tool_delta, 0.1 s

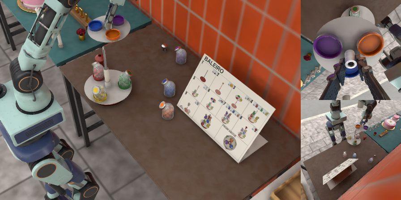R -190 1061 1402, -34 94 -3, 11 1 -99, 27. Base. Camera 1463, 0 75 66, 100 0 0

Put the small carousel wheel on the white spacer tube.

R484546524494500486490 B500500500
